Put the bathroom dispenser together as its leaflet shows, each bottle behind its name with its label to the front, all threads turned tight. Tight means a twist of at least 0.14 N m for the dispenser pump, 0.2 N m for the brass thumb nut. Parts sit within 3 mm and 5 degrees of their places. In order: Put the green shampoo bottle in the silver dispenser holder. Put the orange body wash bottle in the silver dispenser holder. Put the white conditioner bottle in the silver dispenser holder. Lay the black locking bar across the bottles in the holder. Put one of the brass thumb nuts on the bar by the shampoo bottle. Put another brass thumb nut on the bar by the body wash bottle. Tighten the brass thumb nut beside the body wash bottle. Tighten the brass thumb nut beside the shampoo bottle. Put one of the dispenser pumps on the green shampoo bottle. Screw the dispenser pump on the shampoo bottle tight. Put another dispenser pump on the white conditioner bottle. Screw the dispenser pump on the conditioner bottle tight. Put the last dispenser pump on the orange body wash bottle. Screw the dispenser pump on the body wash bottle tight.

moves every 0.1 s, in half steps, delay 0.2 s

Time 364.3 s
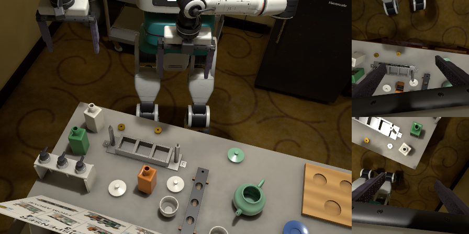C553 R431698458500600500400500499128e399635526 L516707444500600500600500501128e584656472

hold
B505500496
B517500486
B532499473
B545498463
B553498457
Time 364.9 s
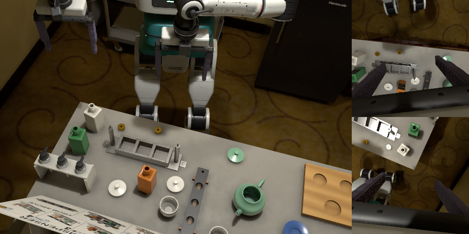C553 R429698457500600499400500502128e398635525 L513707440500600499600500498128e583656468

R497502499 L497502499 B555498455
R498500501 B551498457
B542499465
B528499476
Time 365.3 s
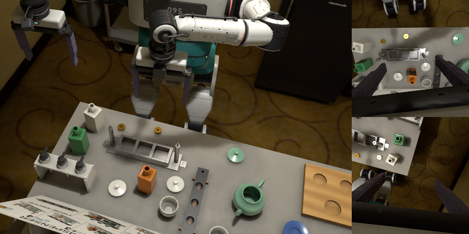C553 R415698445500600500401500515128e394635519 L497707418500600500599500485128e570656439

B512500489
R504498502 L504496502
hold
R503498501
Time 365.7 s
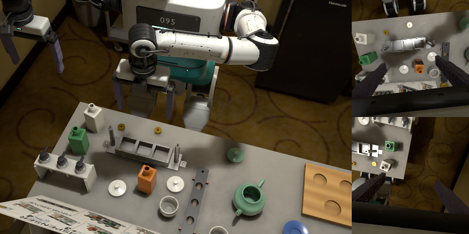C553 R408698441500600500402500521128e391635515 L488707409500600500598500479128e560656421

hold
hold
R500500500 L501500502
hold
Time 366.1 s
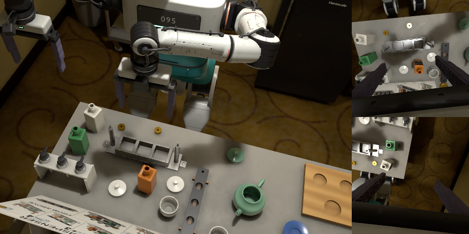C553 R409698442500600500402500521128e392635515 L488707409500600500598500479128e561656422

hold
hold
L533506490500502500491
L569514476500504500479
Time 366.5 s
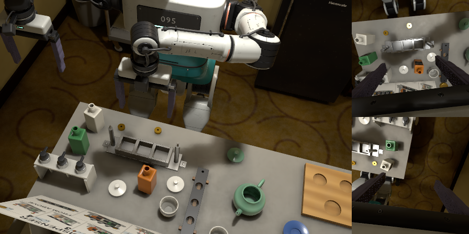C553 R409698441500600500402500521128e392635515 L489707409500600500598500479128e561656422

L594518467500506500500
L605520462500508500466
L611522464502508499500e596520510
L611522464502506499483
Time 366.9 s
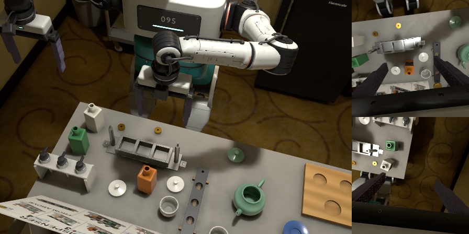C553 R409698441500600500402500521128e392635515 L504710404499600500597500476109e573659420

L610520462499506498500
L610520462499508498488
L610520462501508497500
L610520462499508498488e568520530
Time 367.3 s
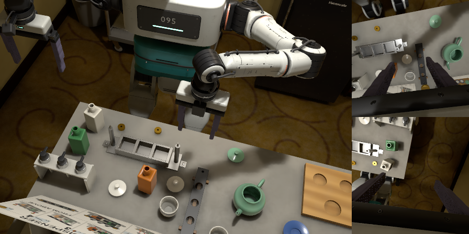C553 R409698441500600500402500521128e392635515 L528715396499600500596500470071e594665423

L610522462499506498500e567518536
L606522464500506500493
L589518470502506499500
L566512478499504498500
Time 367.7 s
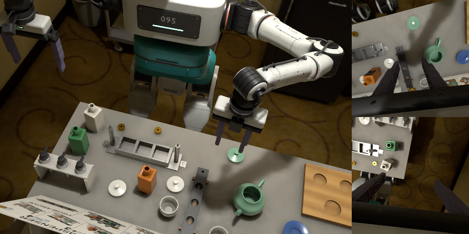C553 R409698442500600500402500521128e392635515 L552719387500600500594500465050e609670430

L535506489499502498500
hold
hold
hold
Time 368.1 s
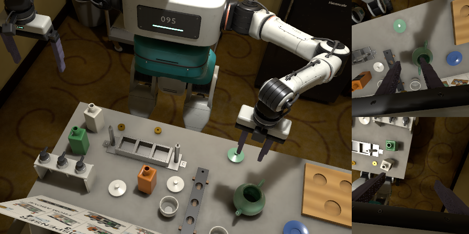C553 R409698442500600500402500521128e392635515 L564722383499600500593501462050e616673434

hold
hold
R498500501
R495498503499502498500
R491498505496504498500
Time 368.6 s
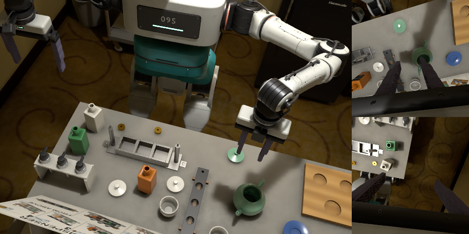C553 R409698442500600500402500521128e392635515 L564722383500600500593500463050e616673434

R488496507495508496500
R484496512494510494500
R480496514494510494500e488514532
R479498516493512492500e489516536
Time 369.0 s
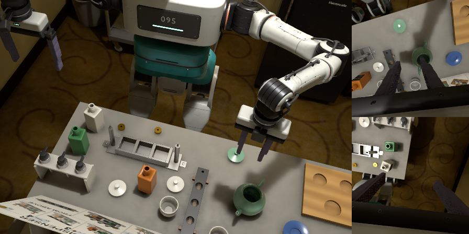C553 R407698443502600498403502524128e390637517 L564722383500600500593500463050e616673434

R479498516491514489500e484526541 L502500499
R479500516490514487500e478536542
R482502517489514485500e477542541
R487506517488514484500e477548541
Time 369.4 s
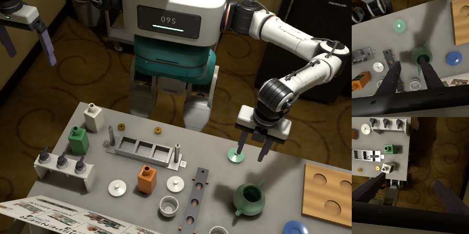C553 R402697446509599490407512534128e387641525 L564722383500600500593500463050e616673434

R492510514490512483500
R499512510491510480500
R507516505490508478500
R515516498490504478500
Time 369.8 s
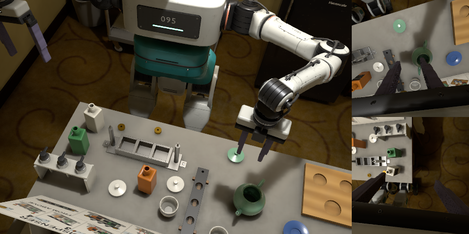C553 R400698449519596481412525540128e382652534 L564722383500600500593500463050e616673434

R526514492489502476500
R536514486491498475500
R545512481491494477500e482568480
R552510477492490479500e481572467
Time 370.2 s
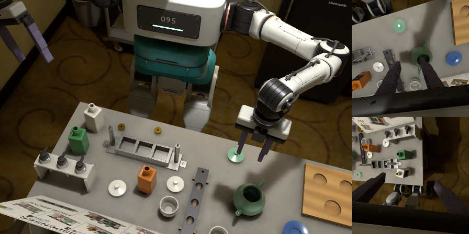C553 R404702449536588471421546540128e376669538 L564722383500600500593500463050e616673434

R557510474493488483500e484568452
R558510469496486486500e488562442 Le498500501
R556510465500486488500e491550432
R552514463503486494500e495538427
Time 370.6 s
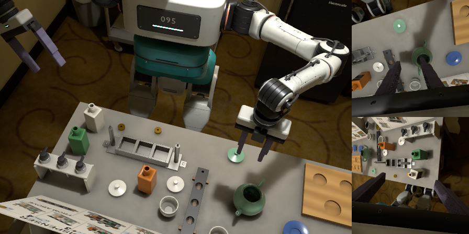C553 R415704443551581470425559531128e373683531 L564722383500600500593500463050e616673434

R548524463506486499500e501526421
R543526462507486505500e504510419
R537528460510486510500e509498419
R534530462511488515500e512490424
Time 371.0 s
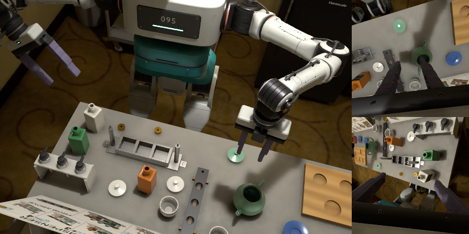C553 R426708435557580479424560525128e372692515 L564722383500600500593500463050e616673434

R529528467511490519500e515478429
R521524469510490522500e518474432
R515520470508492526500e521468437 Le501494502
R510518473506494527500e524462442
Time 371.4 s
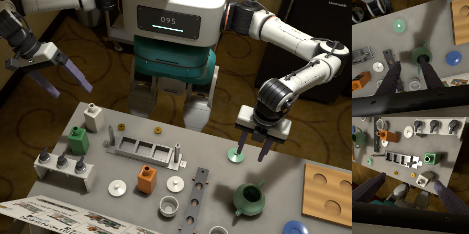C553 R433714428550586490417551523128e374690497 L564722383500600500593500463050e616673434

R505512476505496529500e523460452
R499508478504496528500e525456456
R495504480503498526500e525458463
R492502482502498527500e522460471
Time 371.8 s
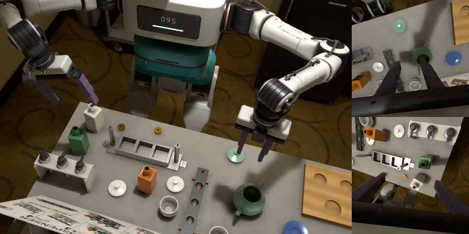C553 R435718422529596498407529521128e379682484 L564722383500600500593500463050e616673434

R488498484501500525500e521462476
R488496486500500521500e520466479
R489496488499500519500e515474487
R490496490499502514500e513478490
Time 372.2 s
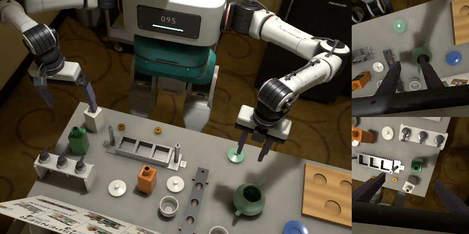C553 R433718418512599500403512520128e384673477 L564722383500600500593500463050e616673434

R493496495499502510500e509484495
R494498497500500507500e505490497
hold
hold
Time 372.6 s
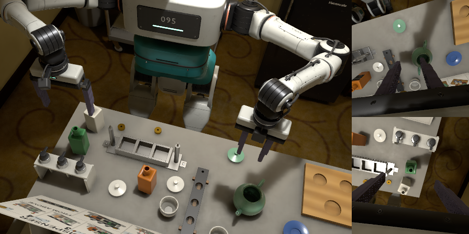C553 R431717416501600500402501521128e387668475 L564722383500600500593500463050e616673434

hold
R500524500500500500475
R502552499500500500460
R500572500500500500460
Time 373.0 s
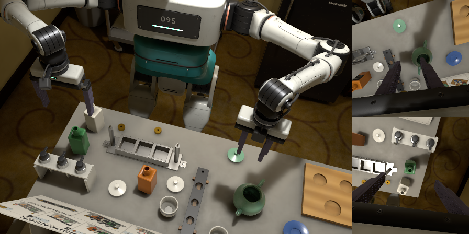C553 R431717416500600500402500521128e388668475 L564722383500600500593500463050e616673434

R500576500499500498460
R501568502499500498460
R501550502500500500473
R500526500
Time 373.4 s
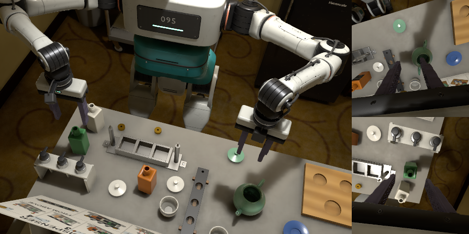C553 R431733416500600500402500521067e386674475 L564722383500600500593500463050e616673434

hold
hold
hold
R500526500
R500552500
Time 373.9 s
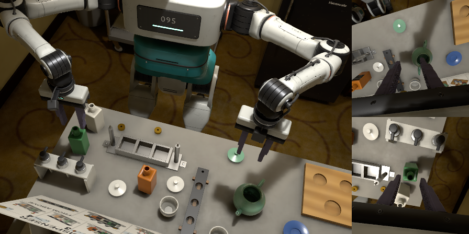C553 R431738416500600500402500521050e385677475 L564722383500600500593500463050e616673434

R500560500e497516502
R500552500
R500530500
hold
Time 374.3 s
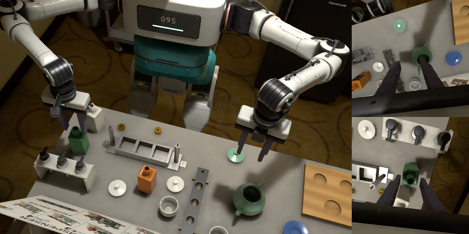C553 R431746416500600500402500521050e385680475 L564722383500600500593500463050e616673434

hold
hold
R500500500500500500460
R500500500500500500460
R500500500500500500460
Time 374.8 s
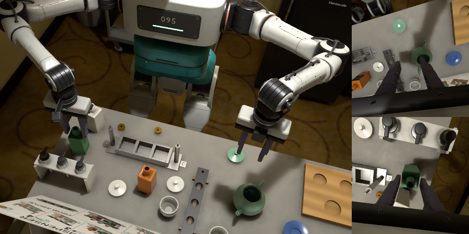C553 R431750416500600500402500521050e385681475 L564722383500600500593500463050e616673434

R498500501500500500460
hold
R500500500
R500482500
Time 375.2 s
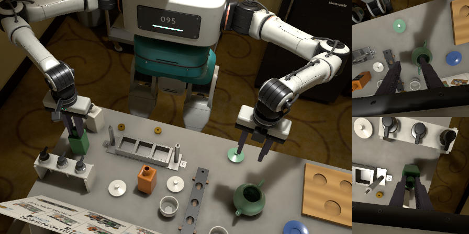C553 R431750416500600500402500521021e384681475 L564722383500600500593500463050e616673434

R500450500
R502418499
R502398499
R504390500
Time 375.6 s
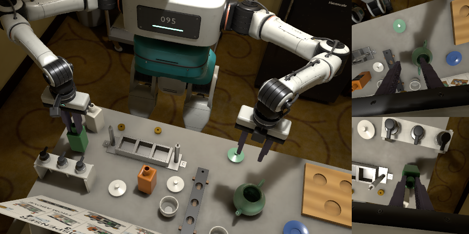C553 R431745416500600500402500521021e384680476 L564722383500600500593500463050e616673434

R512390500
R535404496500502500500e531448478
R567426492500504500500
R593454490501504502500
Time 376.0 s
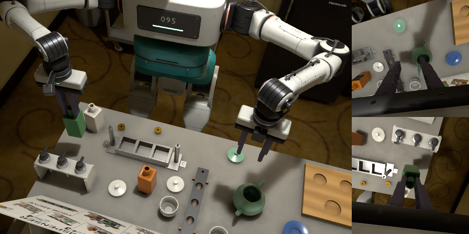C553 R432722416500600500402500521021e387671474 L564722383500600500593500463050e616673434

R607480489500504500500
R611496489499504498500
R611500489499504498500
R613500488500504500500e577482453
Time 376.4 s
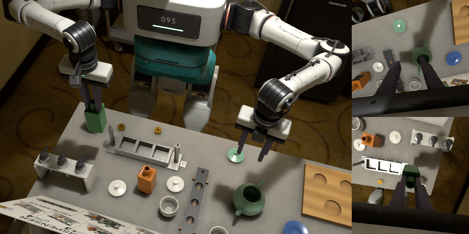C553 R453711414500600500403500524021e398663464 L564722383500600500593500463050e616673434

R613500488500504500500e582484458
R613500488499504498500e585486463
R613502488499504498500
R602516490497504499500
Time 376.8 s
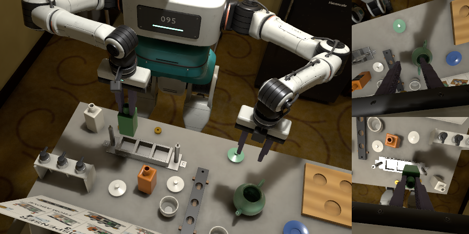C553 R475711411499600501404499527021e415659454 L564722383500600500593500463050e616673434

R587546491497504499500
R559576494
R526598497
R504596500
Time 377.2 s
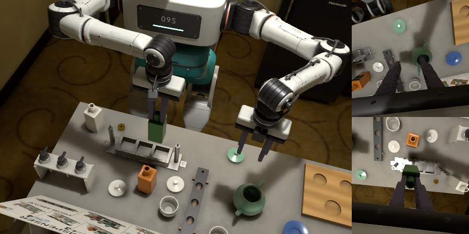C553 R499718409499600500405499530021e434660447 L564722383500600500593500463050e616673434

R498578501
R498550501
R498522501
hold
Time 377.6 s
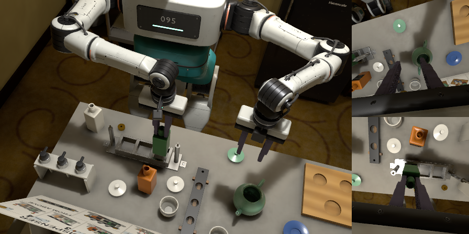C553 R500737409500600500405500530021e434669444 L564722383500600500593500463050e616673434

hold
hold
R502510499
R502522499
R500528500
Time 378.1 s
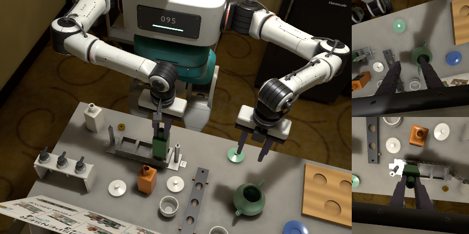C553 R500738409500600500405500530021e434670443 L564722383500600500593500463050e616673434

R500530500
R500532500
R500532500
R500520500e500502500
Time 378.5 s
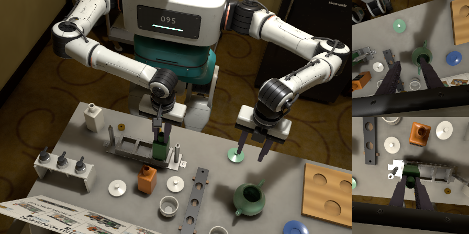C553 R500745409500600500405500530021e434673443 L564722383500600500593500463050e616673434

hold
hold
hold
R500502500500502500527
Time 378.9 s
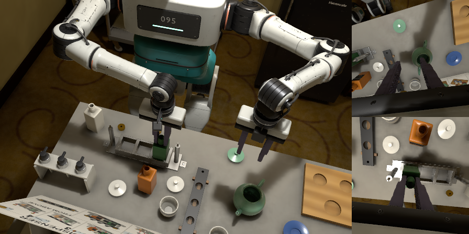C553 R500748409500600500405500530021e434675443 L564722383500600500593500463050e616673434

hold
hold
hold
hold
hold
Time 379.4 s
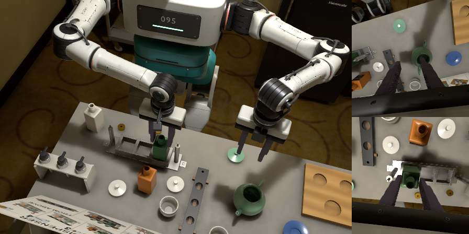C553 R500748409500600500405500531048e434675443 L564722383500600500593500463050e616673434

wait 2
R500468500 L468506500
R494440501500498500500 L434514497
R461440513500494500500 L408520497
R424460528500490500500 L397522497
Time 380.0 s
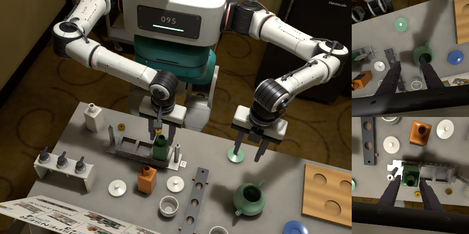C553 R501744409500600500405500531048e434674443 L559723383500600500593500462050e615673433

R398476536502488499500 L390522497e429496460
R388488539502488499500 L390524497e420496461
R385496541500490500500 L391524496e418498466
R383496542501490502500 L391524496
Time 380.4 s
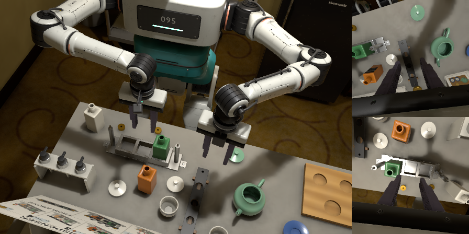C553 R486736414500600499403500524048e419669448 L540727383500600500593500462050e601672424

R381496541503488501500 L390522497
R382496540503488501500 L391522496
R383498542501488502500e421510587 L392522497
R382498543501488502500e429510594 L397522497
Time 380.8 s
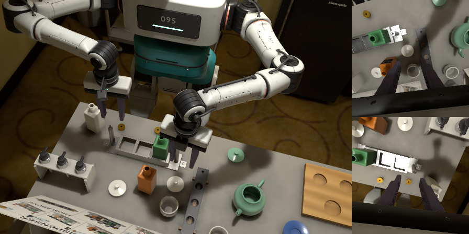C553 R458735424501600499401501515048e397670463 L513733382500600501593500463050e581673417

R383496542503488501500e438516596 L415518496
R383496542503488501500e447520597 L436514497
R383496542501488502500e458524596 L467508498
R388496542501490502500e468522592
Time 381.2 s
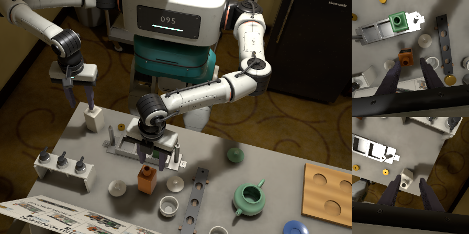C553 R436734432501600499400501507048e381674483 L494736382500600501593500463050e560675416

R407496535501492502500
R429496525501494502500
R460498511501496502500
hold
